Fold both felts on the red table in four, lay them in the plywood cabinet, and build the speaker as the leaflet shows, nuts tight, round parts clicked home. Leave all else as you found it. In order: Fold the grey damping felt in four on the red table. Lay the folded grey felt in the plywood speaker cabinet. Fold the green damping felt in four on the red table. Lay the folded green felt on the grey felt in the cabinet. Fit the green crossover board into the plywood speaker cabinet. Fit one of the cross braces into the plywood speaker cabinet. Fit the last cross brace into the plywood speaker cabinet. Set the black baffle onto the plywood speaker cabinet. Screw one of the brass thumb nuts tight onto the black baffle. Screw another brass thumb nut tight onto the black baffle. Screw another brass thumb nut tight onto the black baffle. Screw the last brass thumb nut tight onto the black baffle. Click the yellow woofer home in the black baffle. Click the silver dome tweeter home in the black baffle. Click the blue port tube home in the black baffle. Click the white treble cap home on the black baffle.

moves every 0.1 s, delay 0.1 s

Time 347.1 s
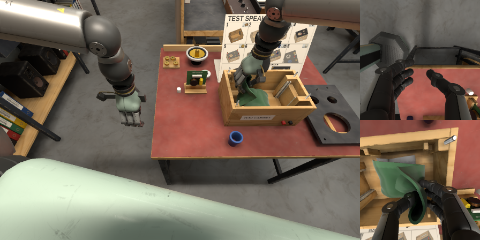C558 R566620361500600500400500501005t500492643i523507645m500515647r477509644e595523296 L460625330500600500506500600026t500523645i523479647m500478647r477479647e394526316

hold
hold
hold
R503500499500500501500
R507501499500500503500
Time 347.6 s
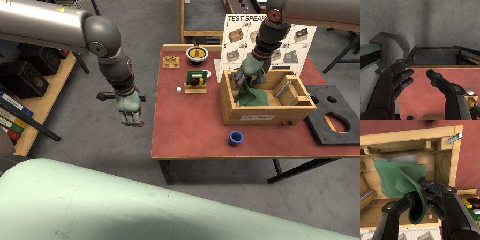C558 R567621361500600500400500500005t500492643i523507645m500515647r477509644e595524296 L460625330500600500506500600026t500523645i523479647m500478647r477479647e394526316

R511502499500500505500
R514503499501500506500
R515503499501500507500
R515503499501500507500e513504494
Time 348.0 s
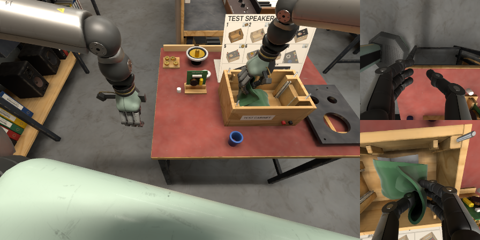C558 R571622362493600500400493500005t500493643i523507645m500515647r477509644e600526294 L460625330500600500507500600026t500523645i523479647m500478647r477479647e394526316

R515503499501500506500
R514504499500500506500
R514505499500500506500
R514505499501500506500t500511495
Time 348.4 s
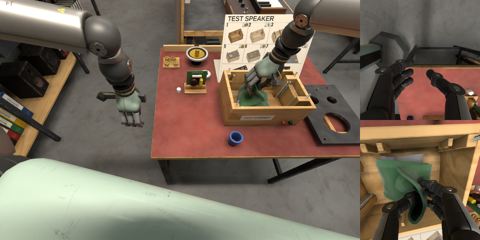C558 R577624362484599501401484500005t500493642i523507645m500516647r477509644e606528291 L460625331500600500506500600026t500523645i523479647m500478647r477479647e394526316

R515505499501500506500
R514505499500500506500
R513506499500500506500
R513506499501500506500
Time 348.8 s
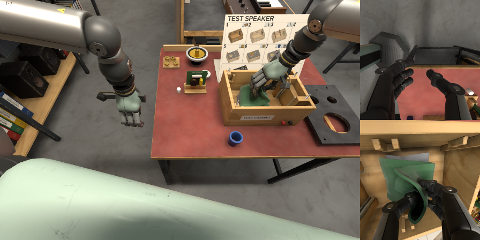C558 R583626362475597502403475500005t500493642i523507645m500516647r477509644e611531288 L460625331500600500506500600026t500523645i523479647m500478647r477479647e394526316

R513506499501500506500t500511495
R513507499501500506500i500495498r500497499
R512508498500500506500
R512507499500500505500
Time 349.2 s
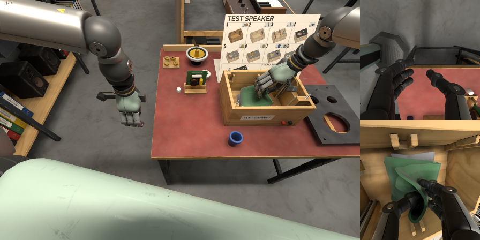C558 R588630362466594502406466500005t500494642i523507645m500516647r477509644e614536286 L460625330500600500506500600026t500523645i523479647m500478647r477479647e394526316

R509506499501500504500
R506505499501500503500
R503502498
hold
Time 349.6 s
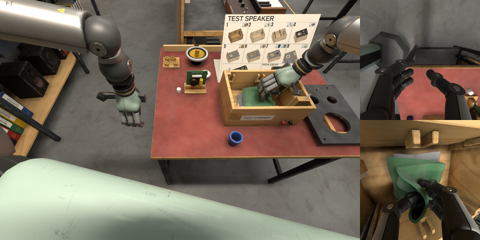C558 R592633362460592503408460500005t500494642i523507645m500516647r477509644e616539286 L460625330500600500506500600026t500523645i523479647m500478647r477479647e394526316

R500499499
hold
hold
R501500496
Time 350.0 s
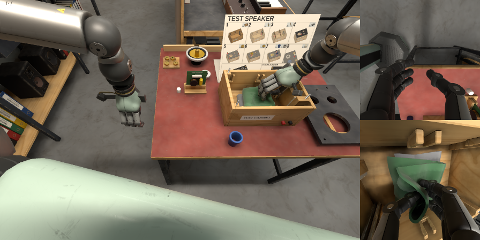C558 R593633362460591503408460500005t500494642i523507645m500516647r477509644e616539286 L460625330500600500506500600026t500523645i523479647m500478647r477479647e394526316

R503500494
R504500494
R504500494
hold
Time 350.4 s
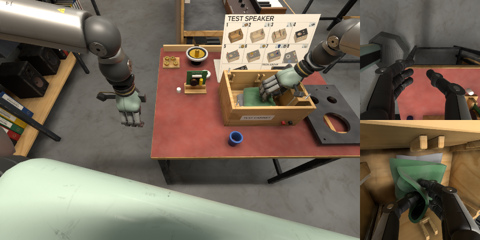C558 R593633360460591503408460500005t500494642i523507645m500516647r477509644e617539285 L460625330500600500506500600026t500523645i523479647m500478647r477479647e394526316

hold
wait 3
R499499499
hold
hold
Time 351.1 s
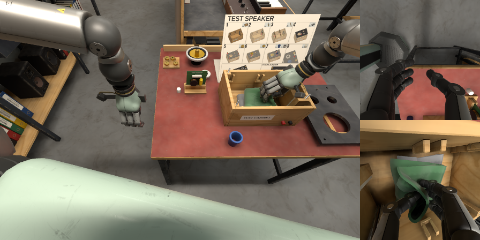C558 R594633360460591503408460500005t500494642i523507645m500516647r477509644e618539284 L460625330500600500506500600026t500523645i523479647m500478647r477479647e394526316

hold
Rt500508496i500497499m500489496r500499500
R500498498500500499500t500495500i500507500m500498498r500508501
R500498498500500498500t500481502i500518501m500509499r500516502
R500498499500500497500t500476503i500520501m500512499r500518502
R500499499499500497500t500477502i500516501m500513500r500513501
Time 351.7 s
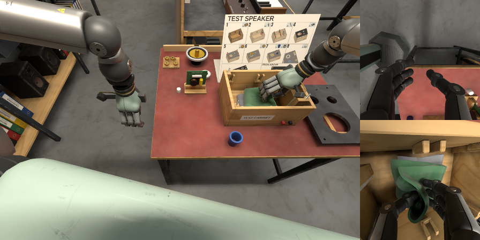C558 R594633360462592503408462500018t500485643i523518646m500520646r477519646e618539284 L460625330500600500506500600026t500523645i523479647m500478647r477479647e394526316

R500499499499500498500t500488501i500508500m500507500
R500499499500500498500t500495500i500503500
R500498499501500498500
R500498499500500497500
